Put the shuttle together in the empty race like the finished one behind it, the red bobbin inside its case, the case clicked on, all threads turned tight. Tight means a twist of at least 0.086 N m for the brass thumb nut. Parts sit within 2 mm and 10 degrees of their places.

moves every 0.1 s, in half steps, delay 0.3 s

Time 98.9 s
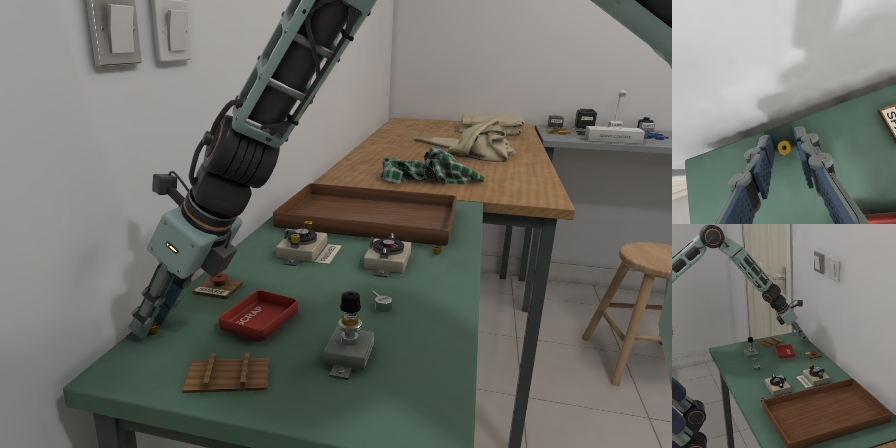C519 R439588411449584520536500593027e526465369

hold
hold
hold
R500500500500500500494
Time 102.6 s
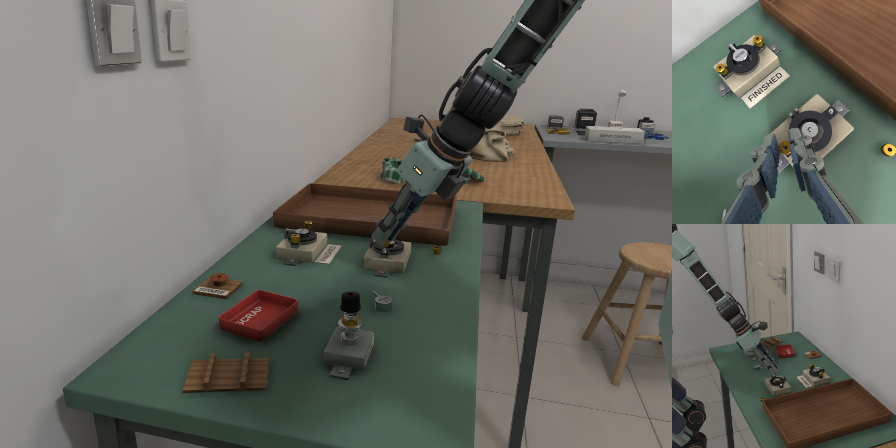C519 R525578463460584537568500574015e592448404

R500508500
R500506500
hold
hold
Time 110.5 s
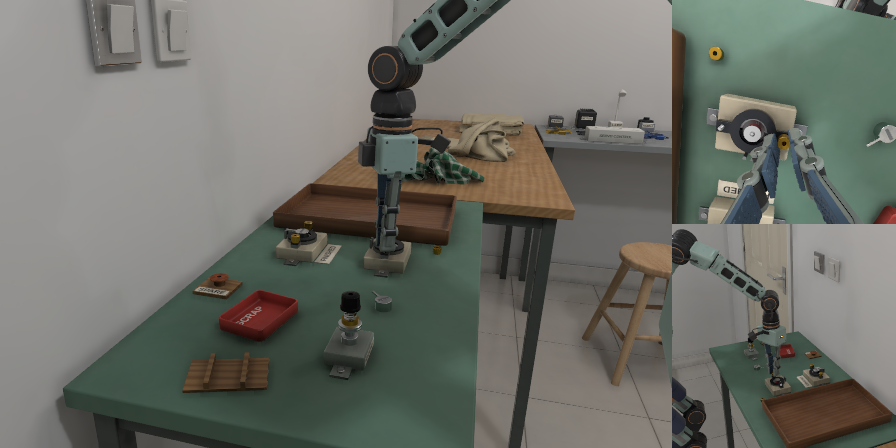C519 R524581463500600500507501400015e579461416

R500504500499610497500
R500504500498610499500e473496485
R500504500498610499500
R500504500498608499500
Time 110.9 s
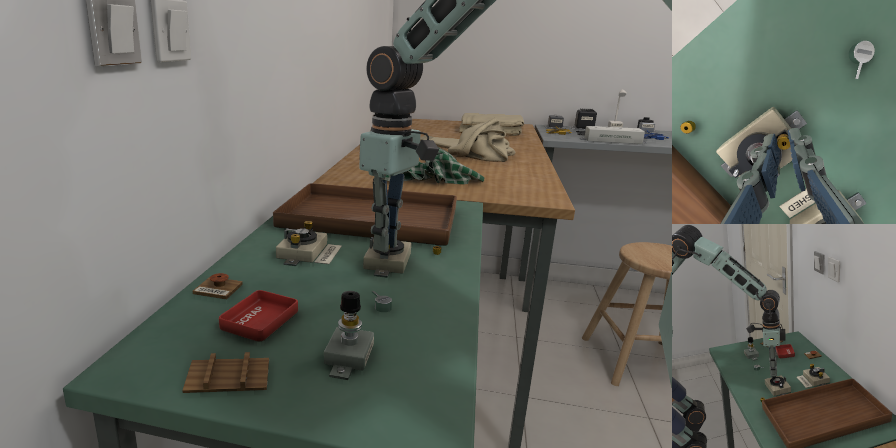C519 R524580463500600500431500427015e572459411

R501504498499612497500
R501504498499612497500
R501504498499608497500
R501504498499608497500e473500485
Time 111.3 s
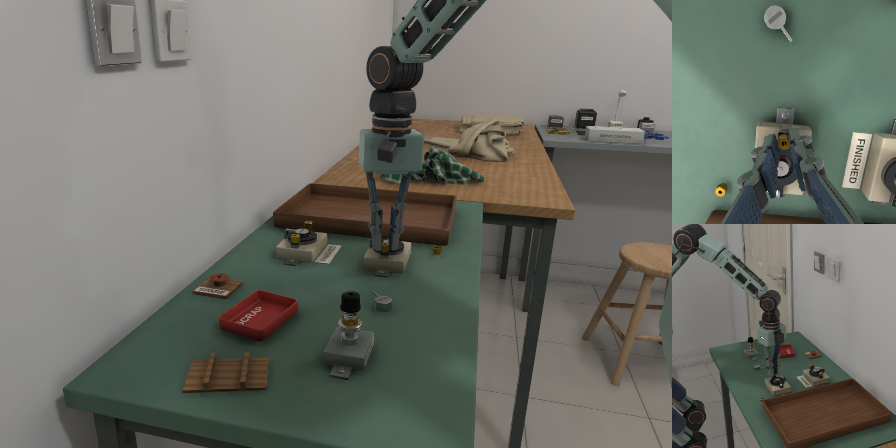C519 R524580463500600500400500501015e566458408

R501504498499612497500
R501504498499610497500
R501504498499608497500
R501504498501610498500
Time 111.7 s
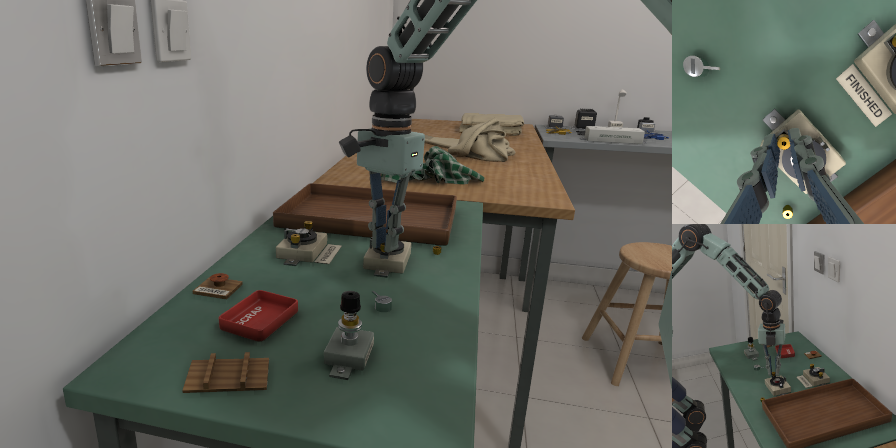C519 R524580463500600500434500575015e559457404

R500504500501610498500
R500504500498610499500
R500504500498610499500e473510485
R500504500499604497500
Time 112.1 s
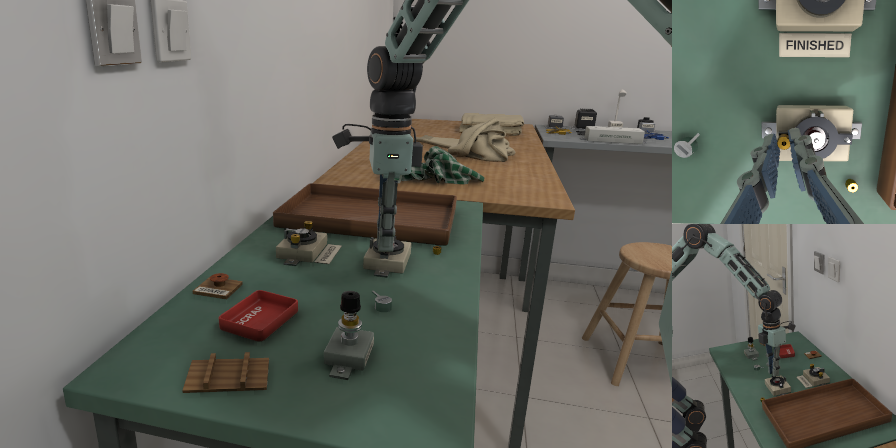C519 R524580463500600500511500599015e553458399

R498504499501566498500
hold
R500504500500504500500
hold
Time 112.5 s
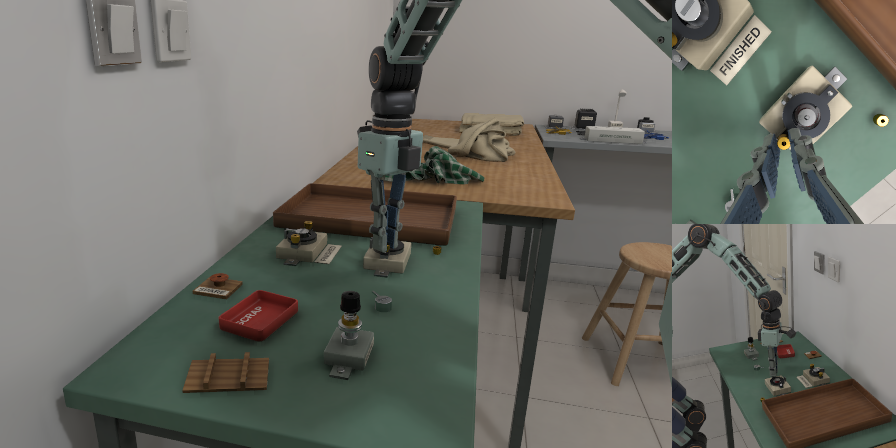C519 R524580463499600500580501560015e547459396

R500502500500500500510
R500502500500498500508
hold
hold
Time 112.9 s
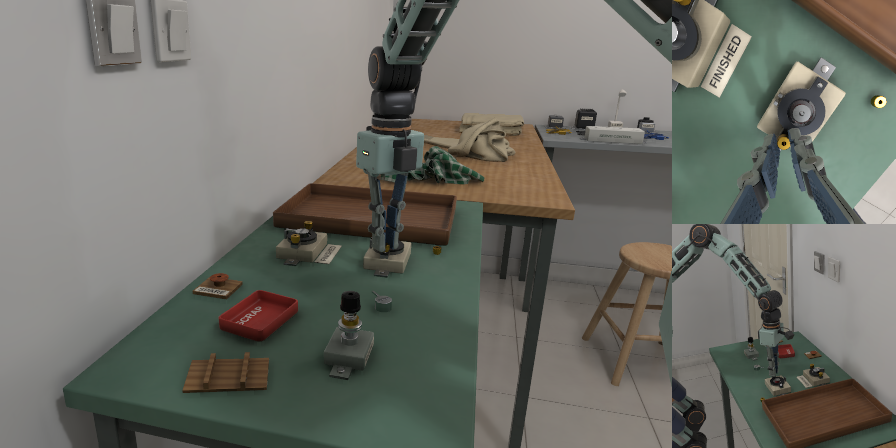C519 R524580463500600500586500552015e546460395

R498502499500492500500
R500502500500454500500
R502500501500414500500
R502498501500396500500
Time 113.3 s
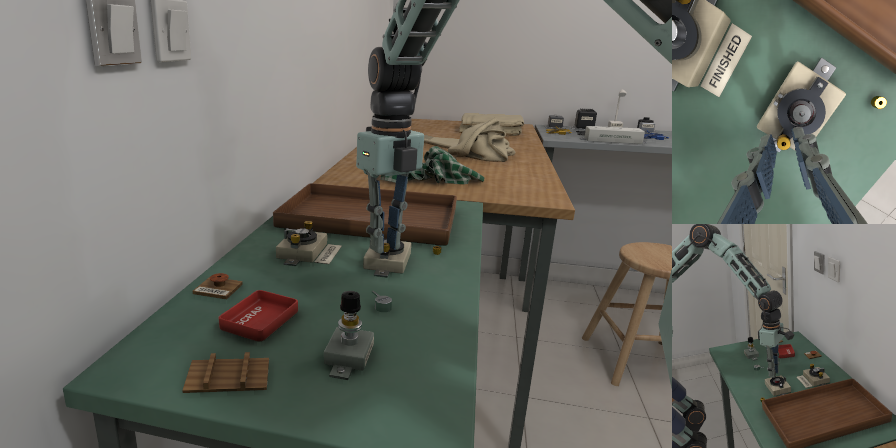C519 R524581463500600500585500552023e546460395

R500498500500390500500
R498500499499392502500e535494522
R500500500499392502500
R502500501500390500500
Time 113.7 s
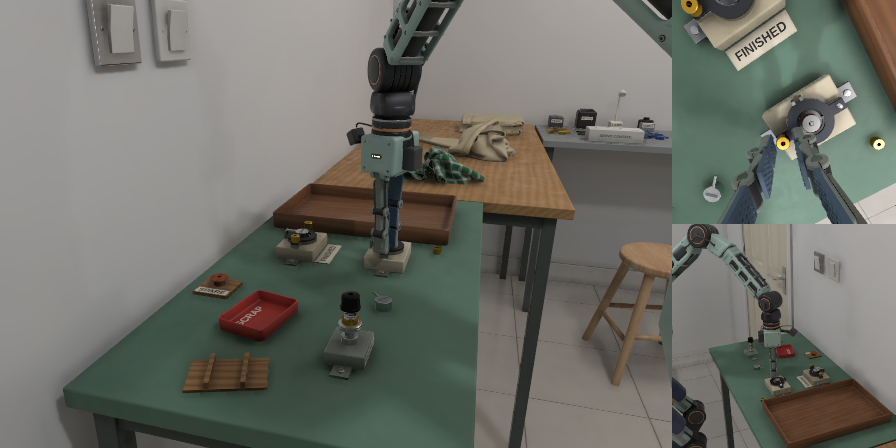C519 R524581463500600500545500589023e550459398

R500500500502390501500
R500500500499392502500
R500500500499390502500
R500500500500392500500e533500521
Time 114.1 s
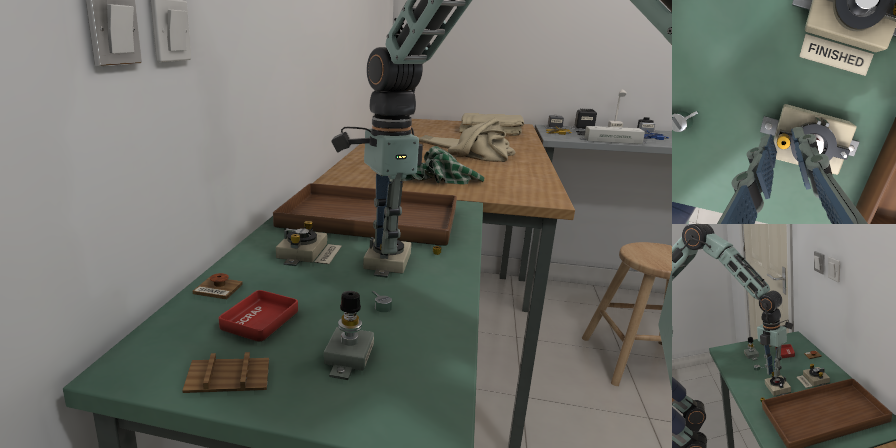C519 R524581463500600500465500593023e556458402

R500500500502390501500
R500500500502390501500
R500500500500392500500
R500500500500392500500
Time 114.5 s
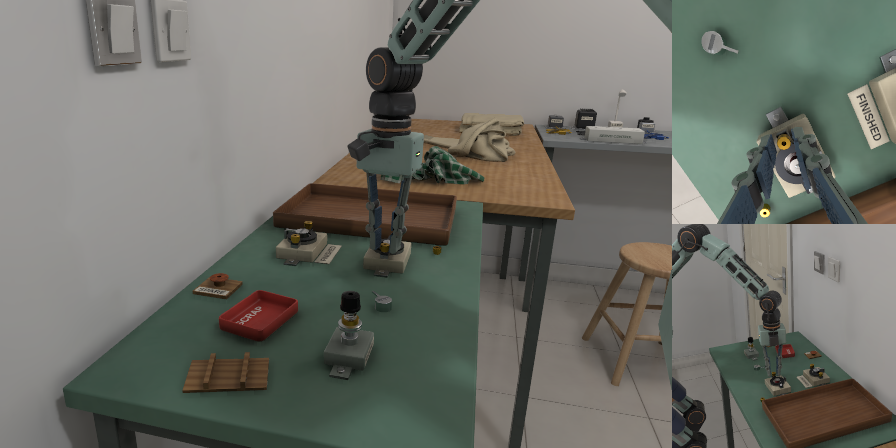C519 R524581463500600500407500537023e563458406

R500500500499390502500
R500500500499392502500
R499500502500394500500e533512523
R500500500502392501500
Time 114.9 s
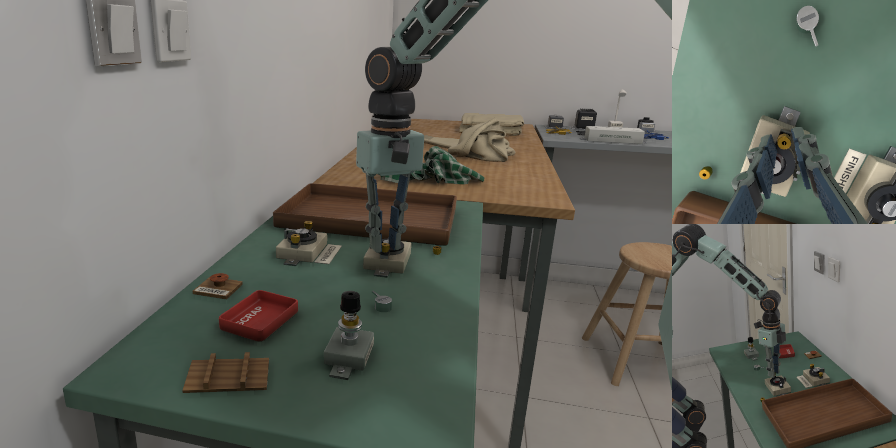C519 R524581463501600501410501456023e569458410

R500500500502390501500
R500500500500390500500
R500500500500392500500
R500500500499392502500
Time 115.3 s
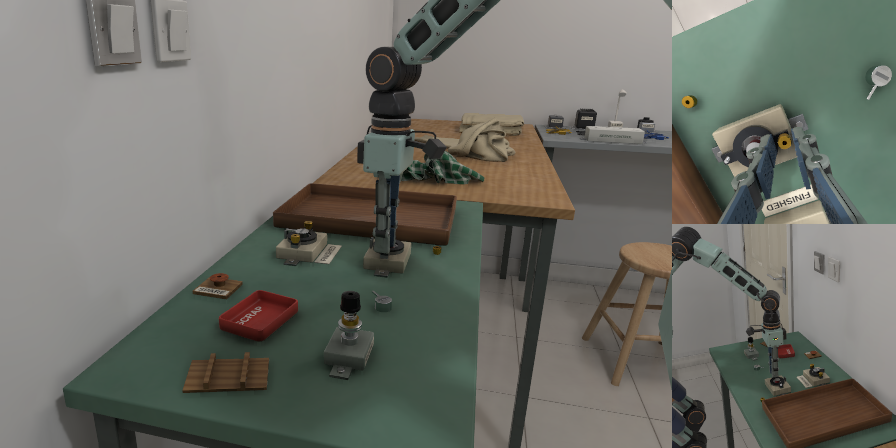C519 R524581463500600500472500404023e576460414

R500500500501392503500
R500500500502390501500e535522522
R501502498502390501500
R502500501499392502500
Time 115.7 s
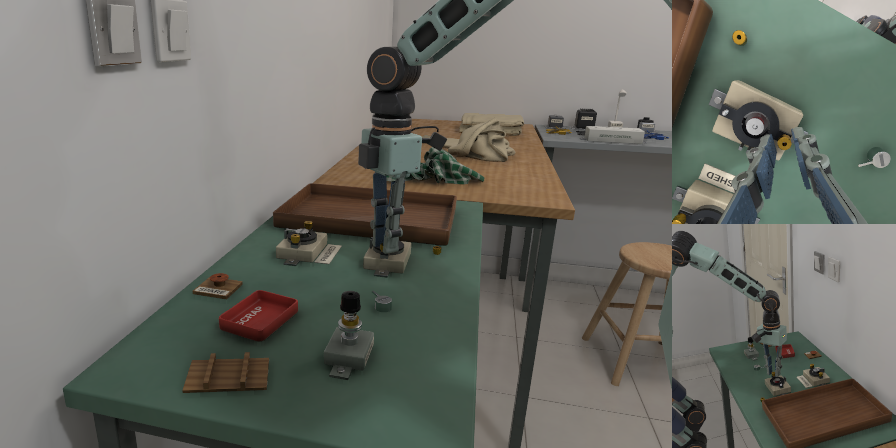C519 R524581463500600500552500415023e582463418

R500500500499392502500
R500500500502390501500
R500500500502392501500
R500500500502392501500
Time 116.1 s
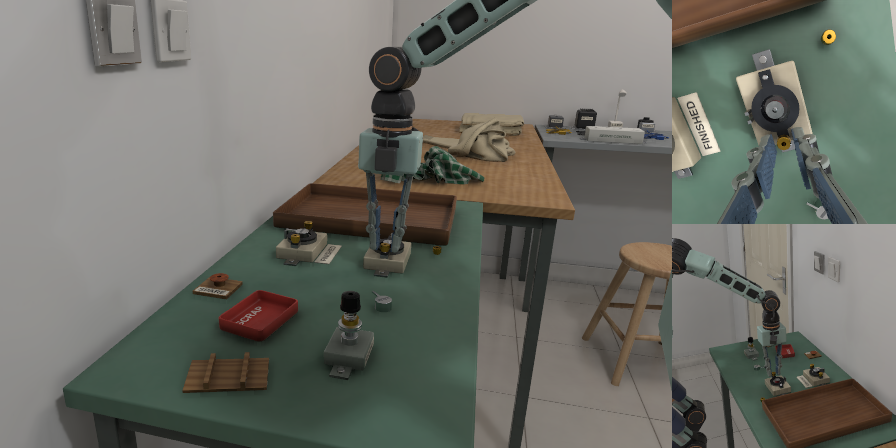C519 R524581463500600500598500482023e589468423

R500500500502400501500
R500500500500438500500e517520512
hold
R499500502499498502500
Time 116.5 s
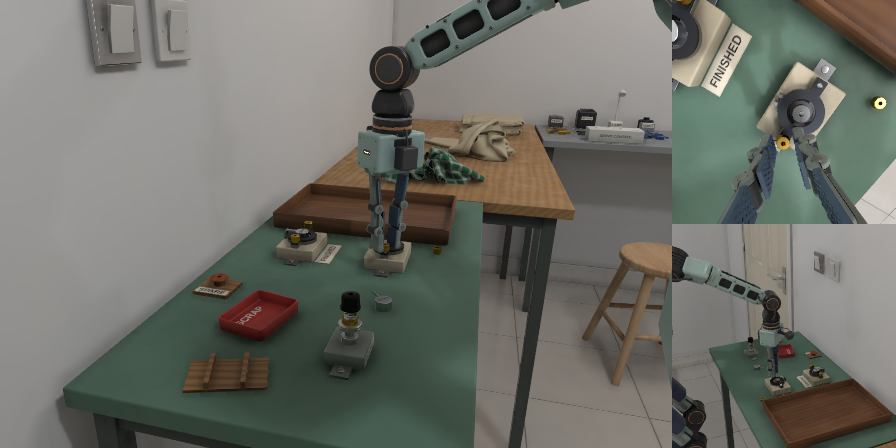C519 R524581463500600500579500561023e594473426

R500500500500500500486
hold
hold
R500500500
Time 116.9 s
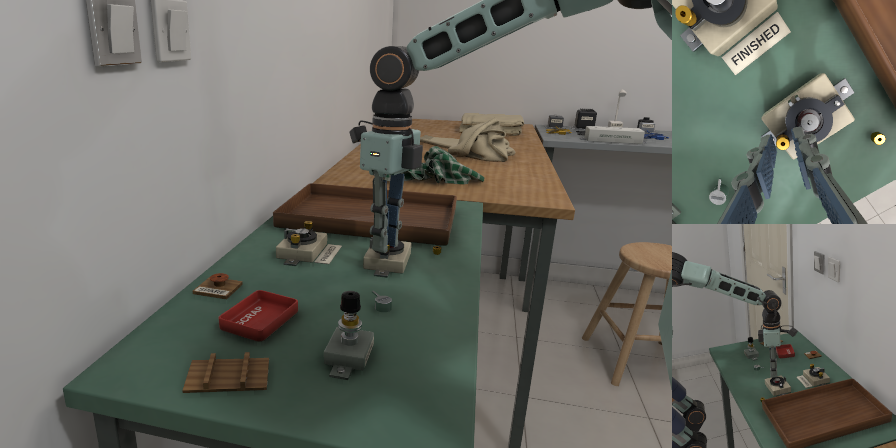C519 R524581463500600500559500580023e596476428

hold
hold
R502500501500500500494
hold
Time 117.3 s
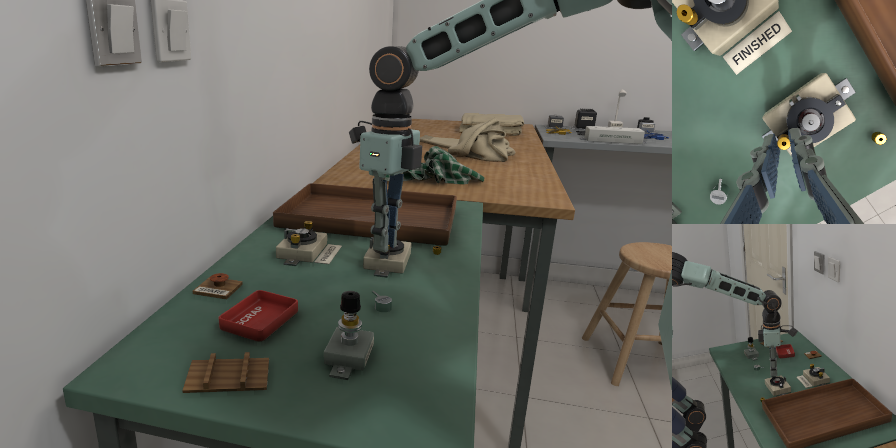C519 R524581463500600500559500580015e596476428

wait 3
R500500500500546500500
R500500500498594499500
R500500500498608499500
R500500500499608497500
R500500500499608497500e476478484
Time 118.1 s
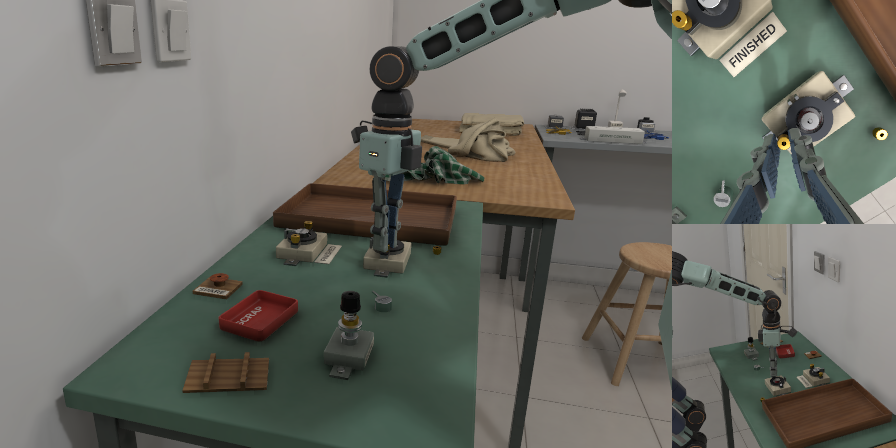C519 R524581463500600500570500571015e595475427

R502500501499610497500
R502500501499608497500
R502500501499608497500
R502500501499608497500
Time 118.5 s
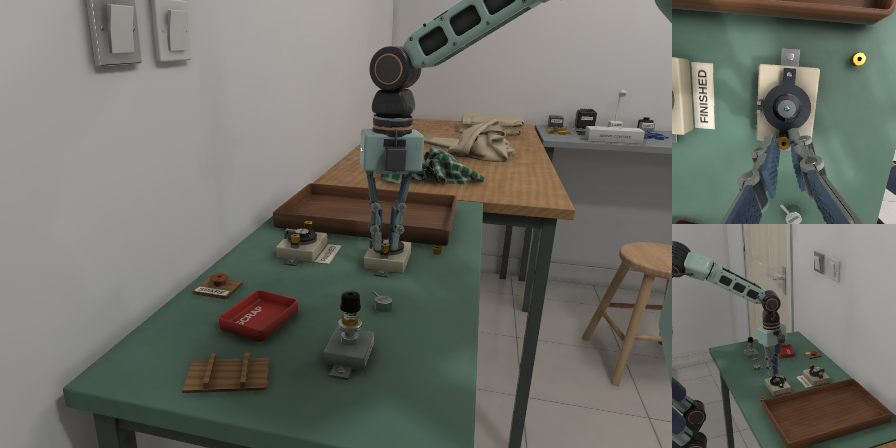C519 R524581463499600500600501496015e590469423

R502500501499608497500e472484483
R502500501499608497500
R502500501499610497500
R502500501499608497500
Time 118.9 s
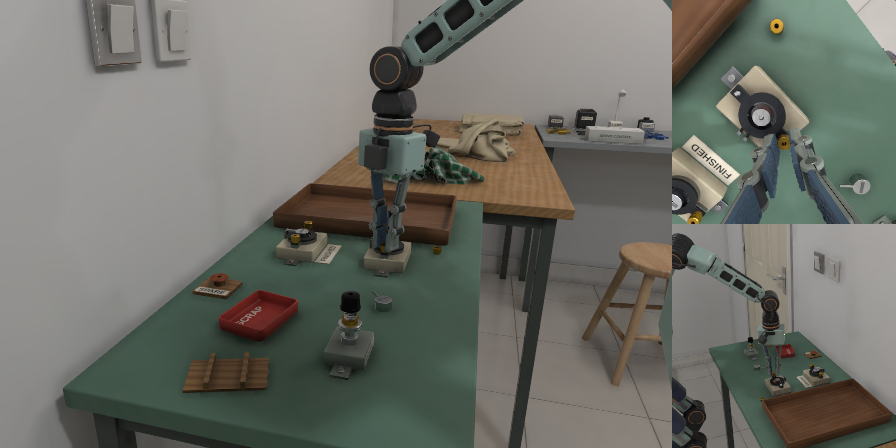C519 R524581463499600500564501423015e584464419

R502500501499608497500
R502500501499608497500e473492485
R502500501499608497500
R502500501499608497500
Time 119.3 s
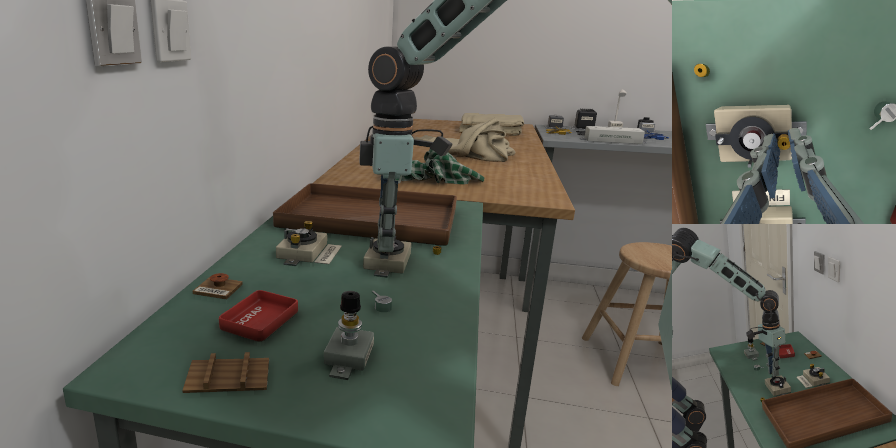C519 R524581463499600500487500401015e577460415

R502500501499610497500
R502500501501608498500
R503500499501610498500
R502500501499608497500
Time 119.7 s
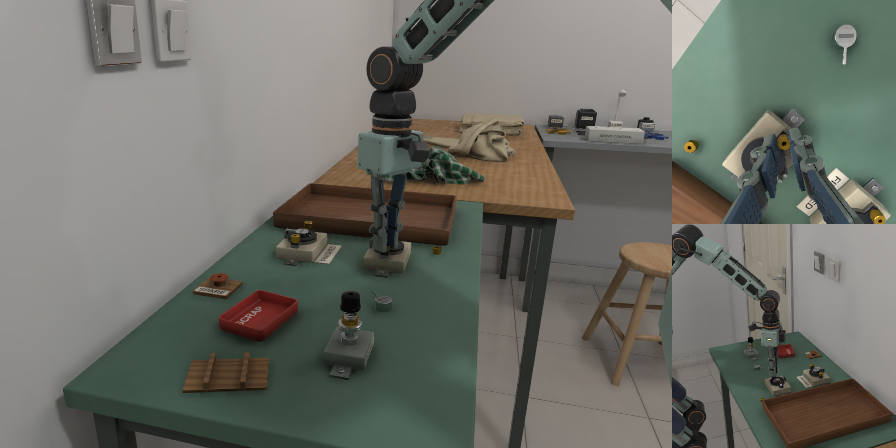C519 R524581463500600500418500443015e571458411

R502500501499610497500e474498483
R500500500501610498500
R500500500501608498500
R500500500499610497500
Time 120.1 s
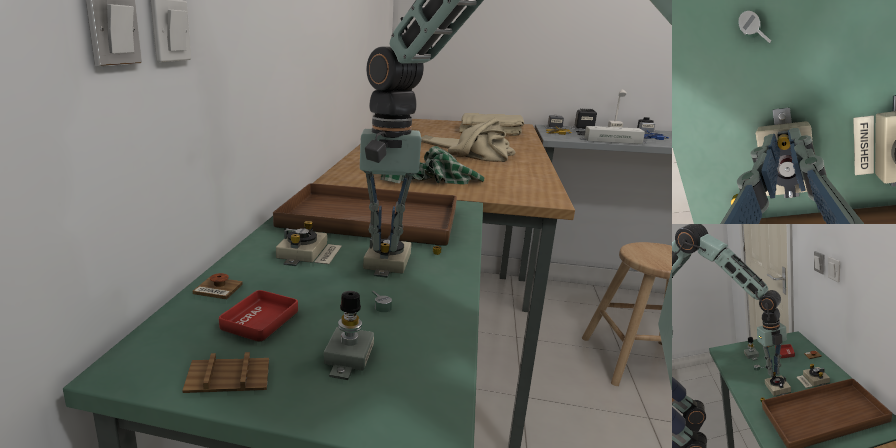C519 R524581463500600500403500523015e564457406

R500500500499608497500
R500500500501608498500
R500500500500608500500e476504484
R500500500500610500500
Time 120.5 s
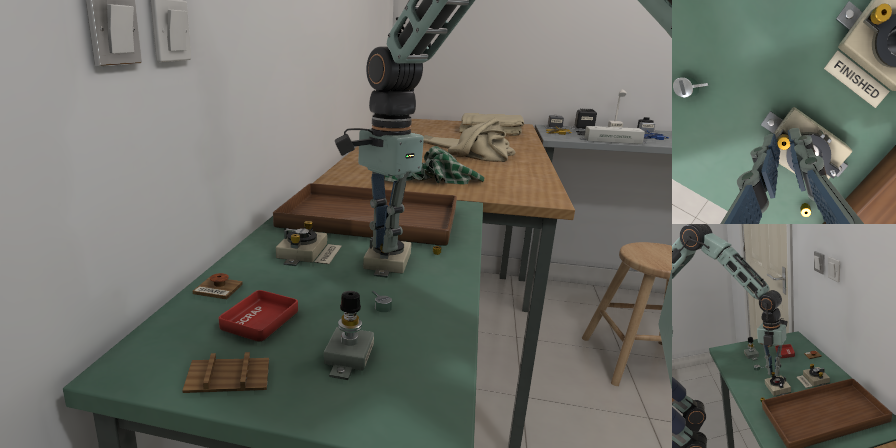C519 R524581463500600500451500587015e558457403

R500500500501608498500
R500500500499610497500
R500500500498602499500
R500500500500562500500
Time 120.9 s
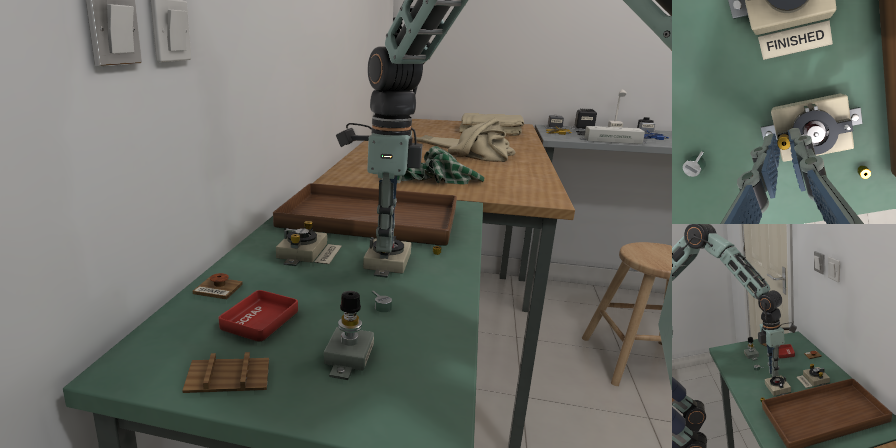C519 R524580463499600500532500595015e552458399

R500500500501520498500
hold
hold
R500500500500498500510
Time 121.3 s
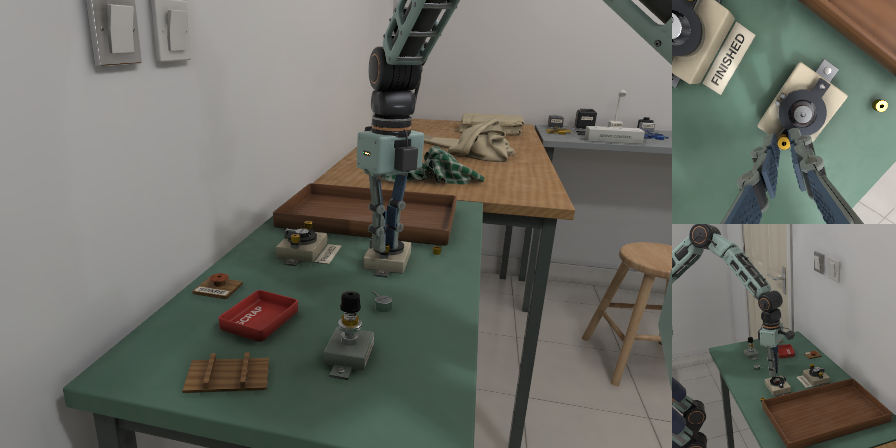C519 R524580463499600500585501553015e546460395

R500500500500500500508
R500500500500500500500
hold
R502500501500492500500
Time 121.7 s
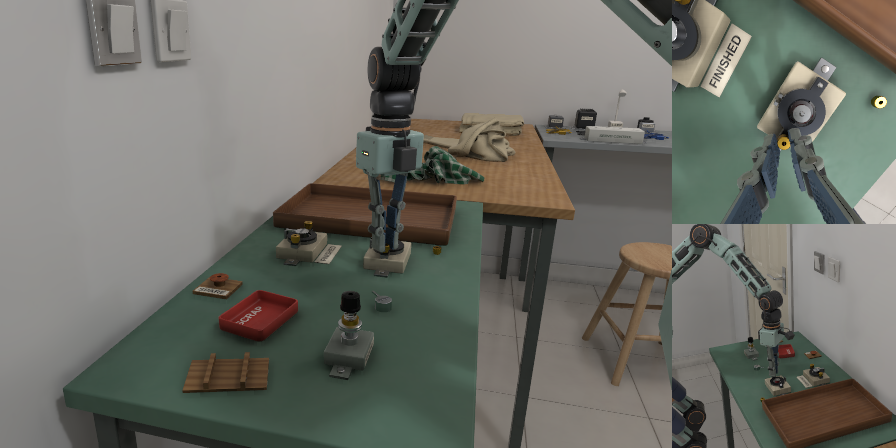C519 R524580463500600500585500552015e545460395

R502500501500454500500
R500500500500412500500e530490518
R498500499502394501500
R500500500501392503500
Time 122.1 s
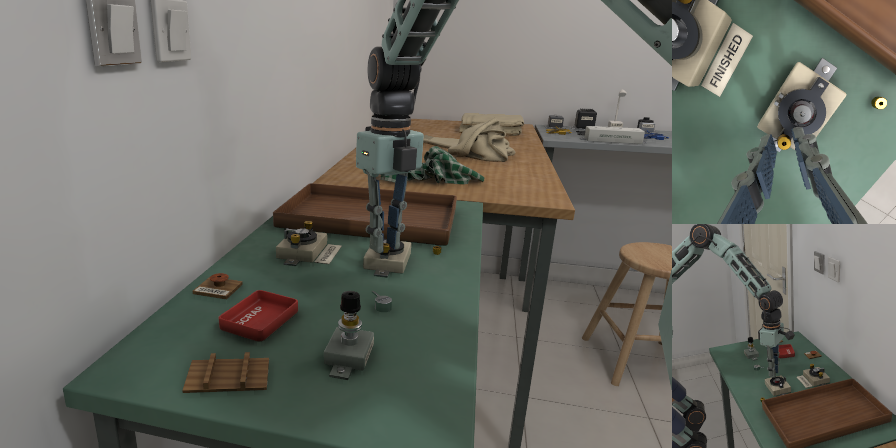C519 R524580463500600500584500554023e546460395

R501500498499392502500
R500500500500392500500
R500498500500390500500
R500500500500392500500
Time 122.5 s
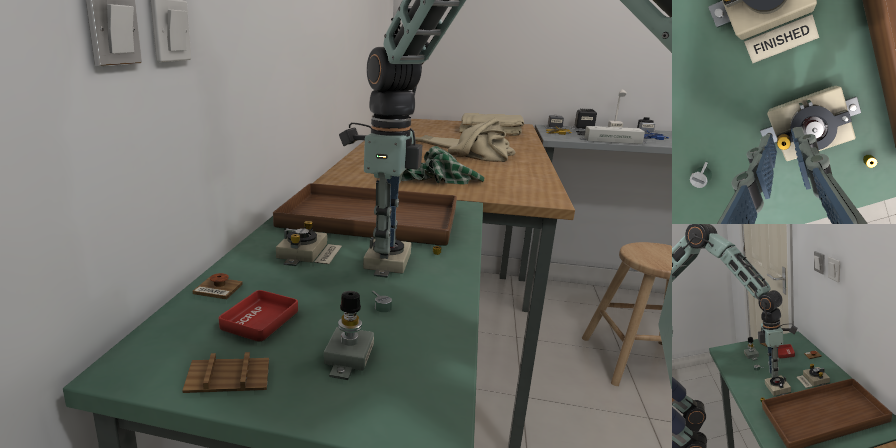C519 R524581463500600500525500597023e552458399

R502500501500392500500
R500500500499392502500e534500524
R500500500499390502500
R501500503502392501500
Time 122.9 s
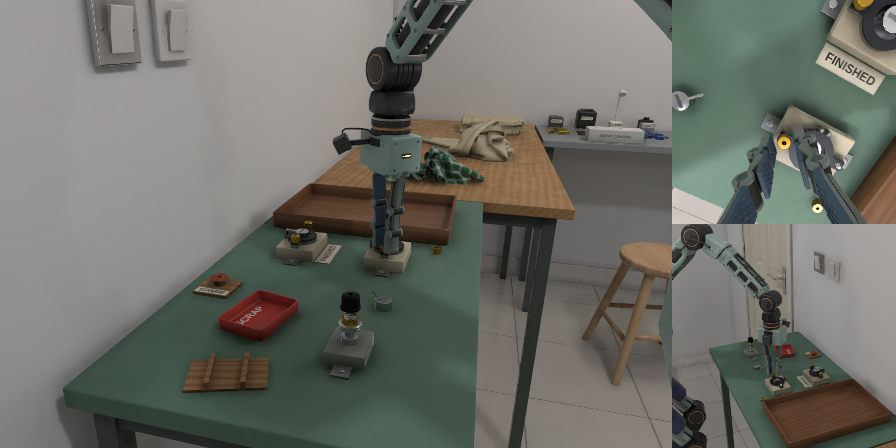C519 R524581463500600500446500584023e558457403

R500500500500394500500
R501500498500392500500
R500500500499390502500
R500500500499390502500e536508524
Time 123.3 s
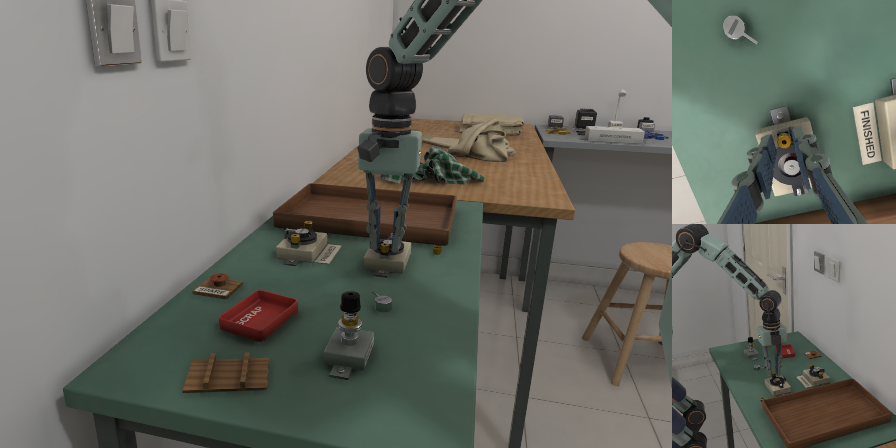C519 R524581463500600500401500516023e565457407

R500500500502394501500
R500502500502392501500
R498500499500390500500
R500500500500392500500
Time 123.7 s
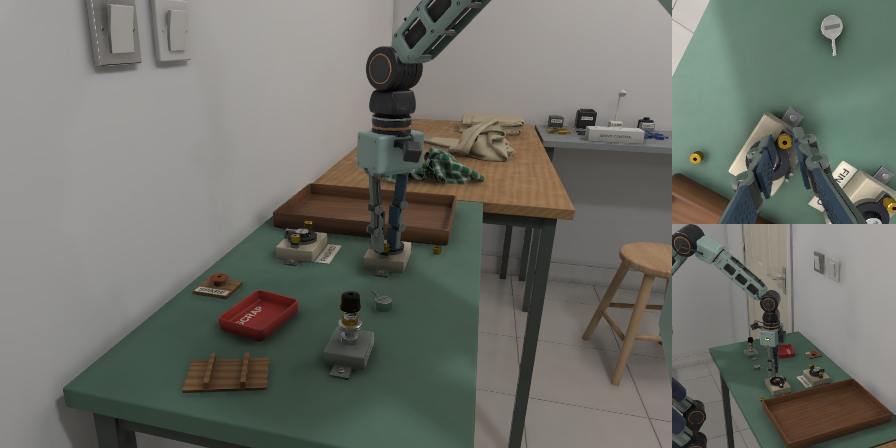C519 R524581463500600500422500438023e571459411

R500500500499392502500
R500500500499392502500e537518522
R499500502502392501500
R500500500502390501500
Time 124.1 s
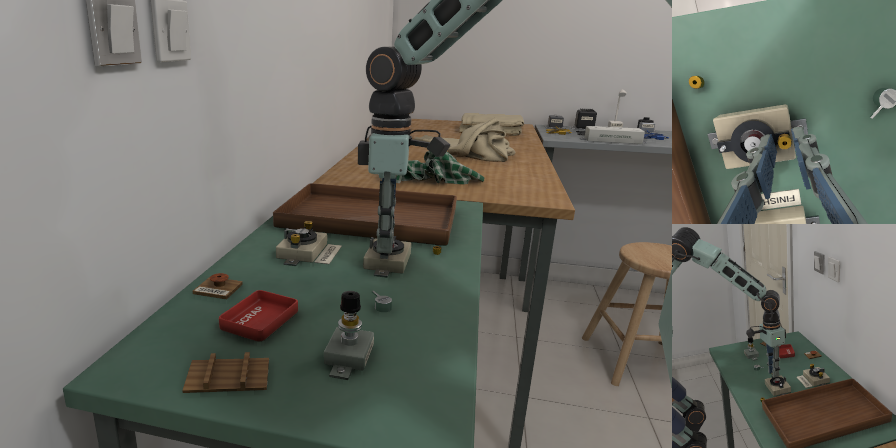C519 R524581463500600500493500400023e577461415

R501500498499392502500
R502502501499392502500
R500502500502390501500e531524522
R498500499502392501500
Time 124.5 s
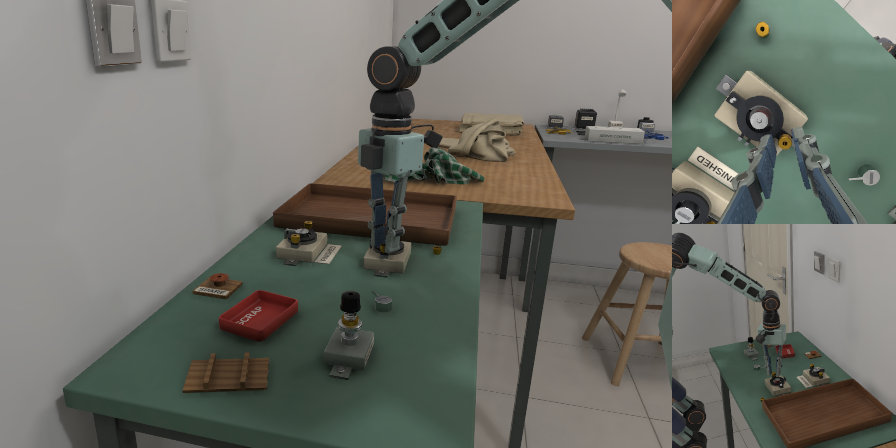C519 R524581463500600500570500428023e584465420

R500500500501392503500
R500500500501392503500
R500500500502392501500
R500500500502398501500
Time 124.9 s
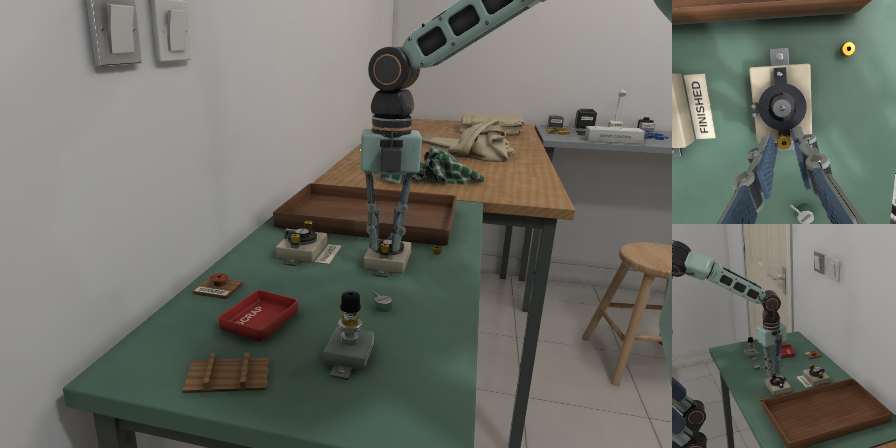C519 R524581463500600500600500503023e590470424

R499500502500436500500
R502500501500478500500
hold
R500500500500500500486
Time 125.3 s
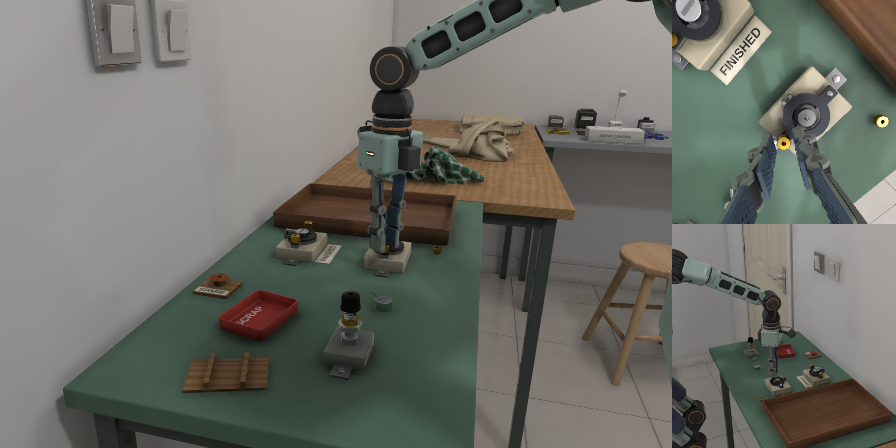C519 R524581463500600500567500574023e595474427

hold
hold
hold
R502500501
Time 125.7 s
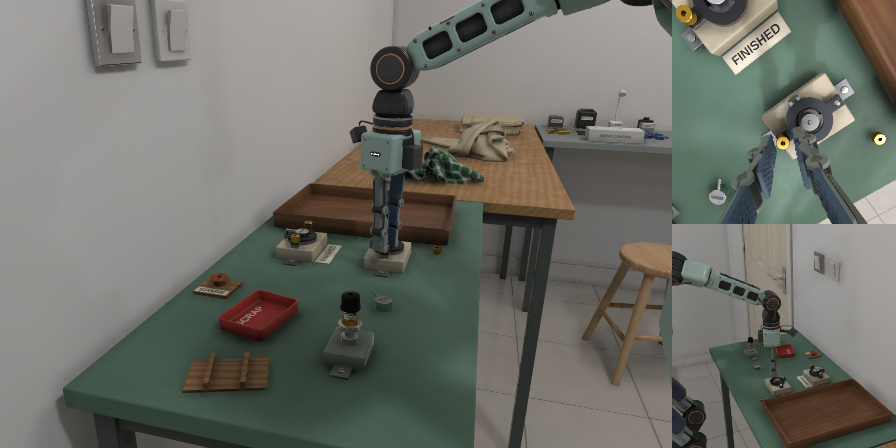C519 R524581463500600500559500581023e596475428

R502500501500502500493
hold
R502500501500500500500
hold
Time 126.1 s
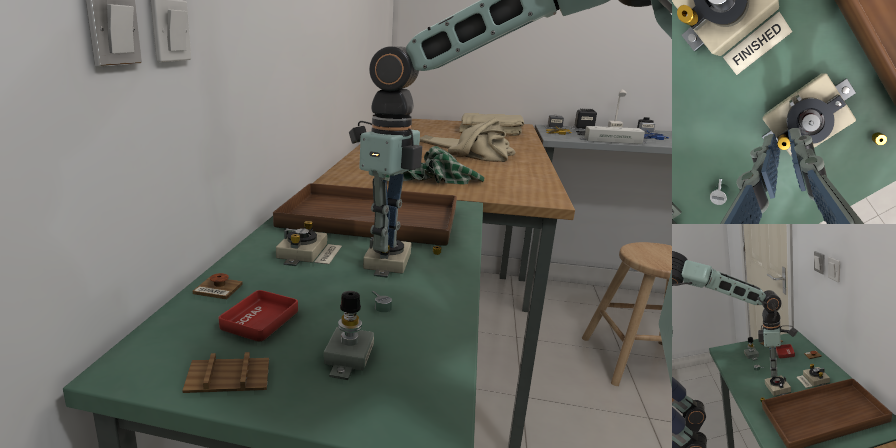C519 R524581463500600500559500581015e596475428

hold
R502500501500546500500e495496496
R500500500498592499500
R501500503498610499500
R502500501499608497500
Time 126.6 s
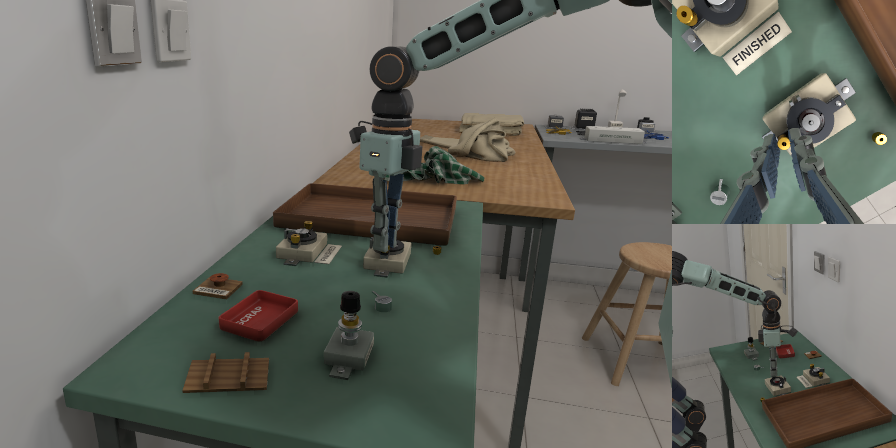C519 R524581463500600500563500578015e596475428

R502500501499608497500
R502500501499608497500e476478484
R502500501499608497500
R502500501499610497500
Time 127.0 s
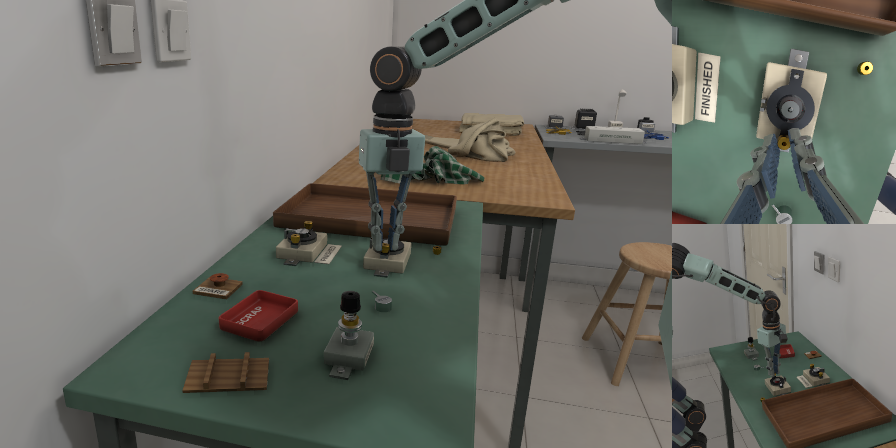C519 R524581463499600500600501506015e592470424

R502500501499610497500
R502500501499608497500
R502502501499608497500e471486485
R502502501499608497500
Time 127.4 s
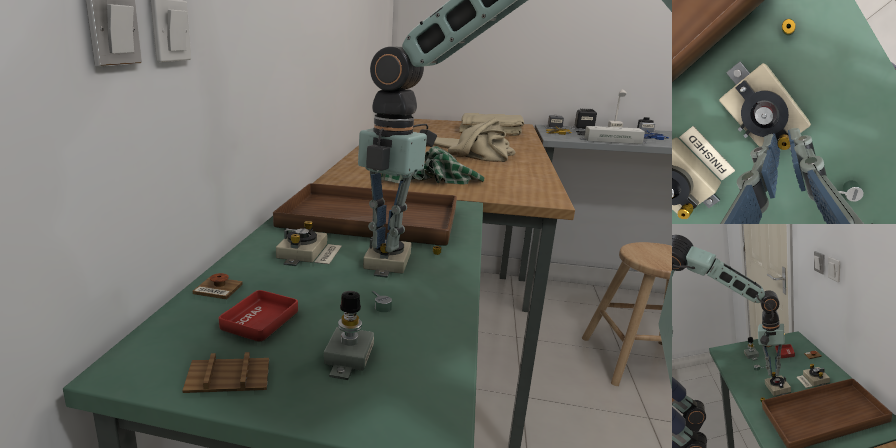C519 R524581463499600500572501430015e586465420

R502500501499610497500
R502500501497610497500
R502500501499610497500
R502500501499610497500
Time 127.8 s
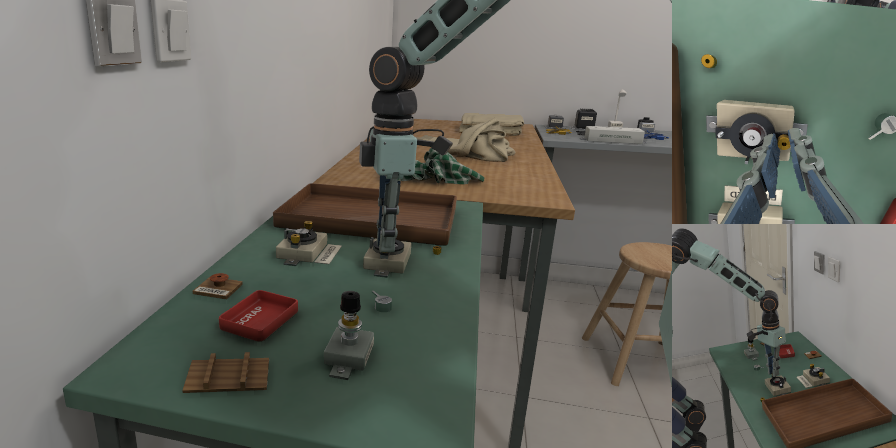C519 R524581463499600501498501400015e580461416

R502500501499608497500e474494483
R502500501499608497500
R502500501501608498500
R500502500501608498500
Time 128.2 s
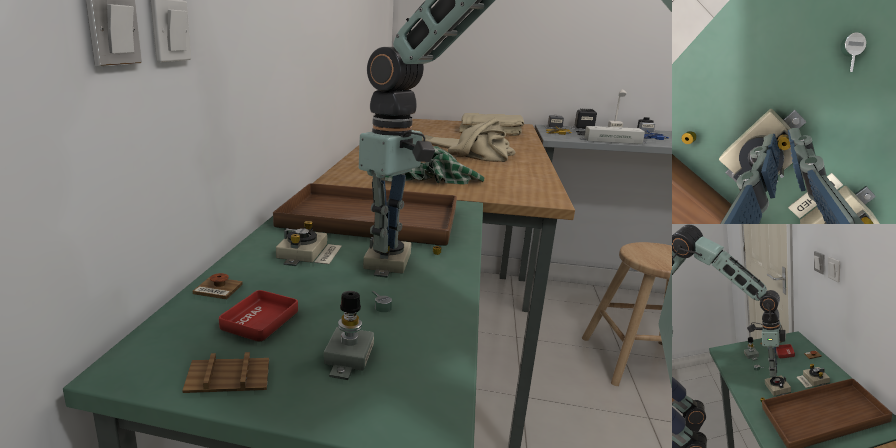C519 R524581463500600500424500435015e572459412

R500500500499608497500
R500500500499608497500
R500500500501610498500e474498483
R500500500501608498500
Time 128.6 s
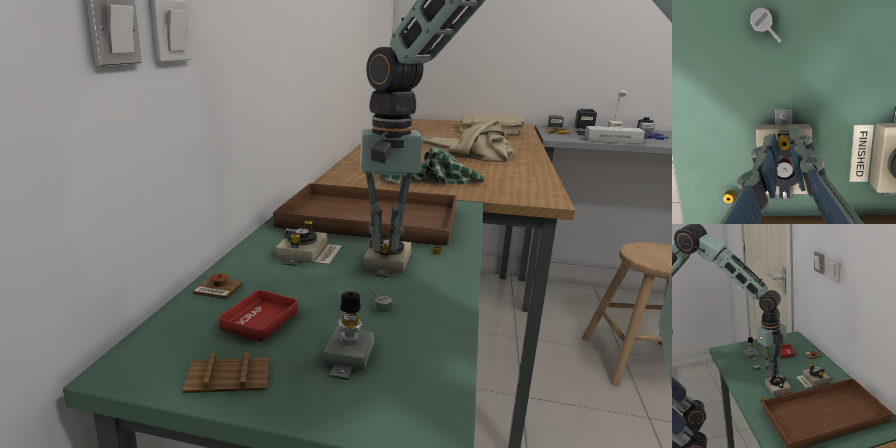C519 R524581463500600500401500512015e566457408

R500500500499610497500
R500500500499610497500
R500500500499610497500
R502500501500608500500
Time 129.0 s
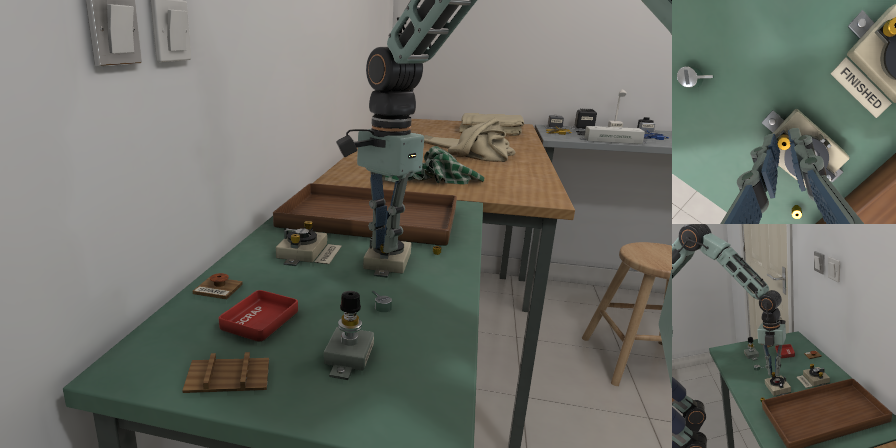C519 R524581463500600500442500582015e560457404

R502500501500608500500
R502500501499606497500
R502500501499608497500e471510485
R502500501499602497500
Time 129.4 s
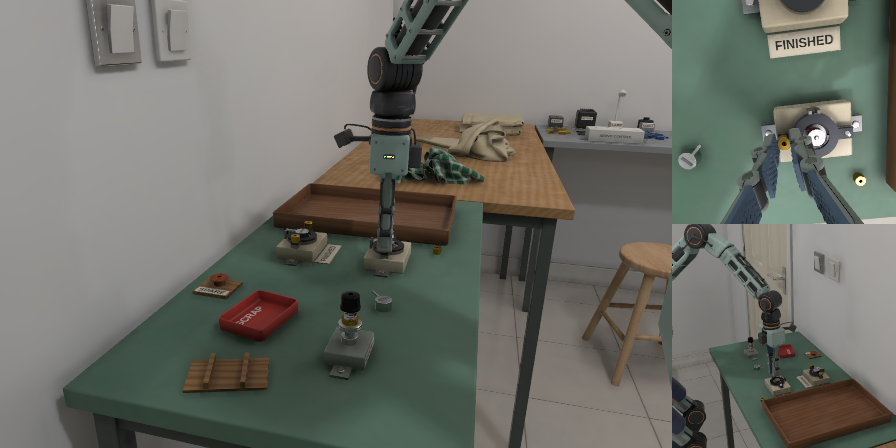C519 R524581463499600500522500597015e553458400

R500500500500562500500
R500500500500520500500
hold
hold
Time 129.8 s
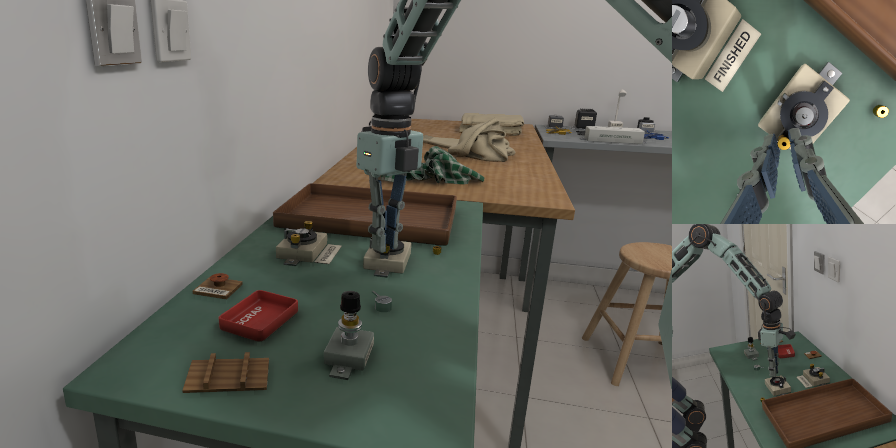C519 R524581463499600500583501555015e547460396

R500500500500500500510
R500500500500500500507
hold
hold
R500500500500474500500
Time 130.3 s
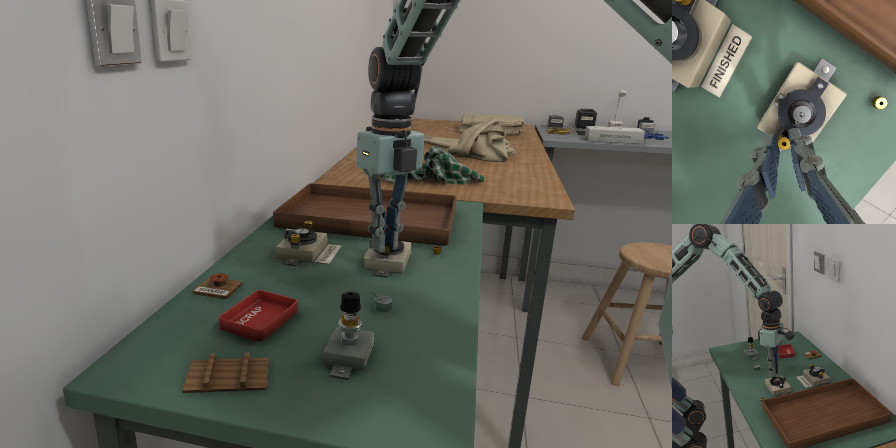C519 R524581463499600500585501552016e546460395

R500500500500430500500
R500500500500402500500
R501500498500394500500
R501500498502392501500
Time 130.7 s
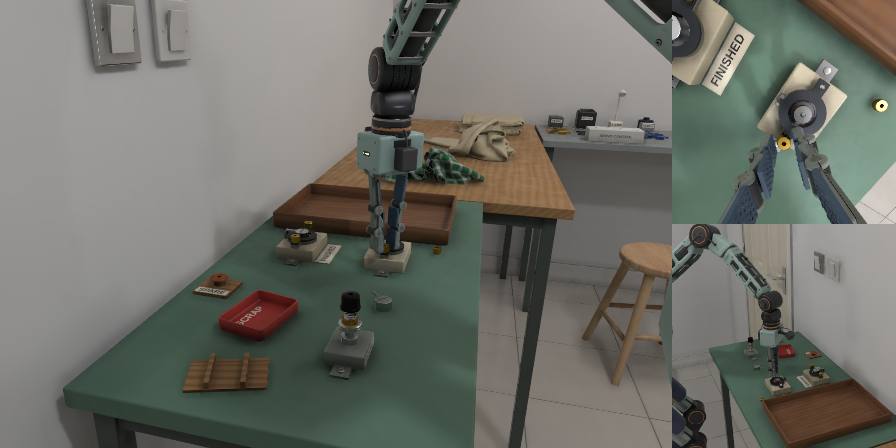C519 R524581463499600500581501559022e547460396

R502500501502390501500e535492522
R502500501500390500500
R500500500499392502500
R498500499499392502500
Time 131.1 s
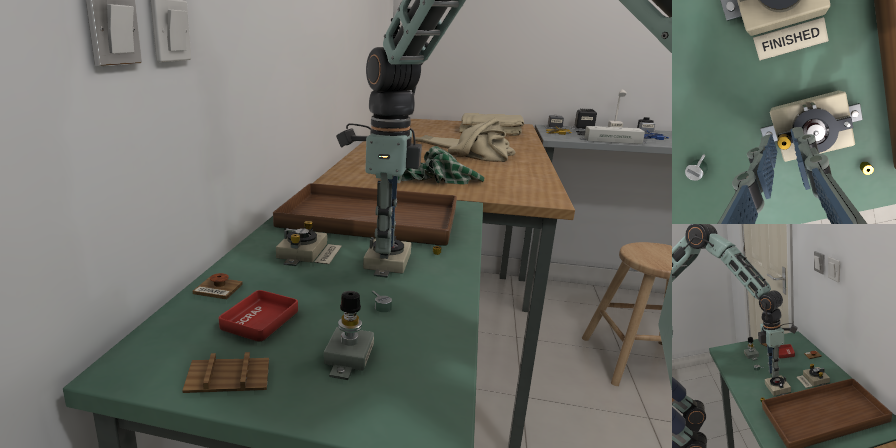C519 R524581463500600500517500599022e552458399

R502500501500390500500
R502500501500390500500
R500500500499392502500
R500500500499392502500e535504522
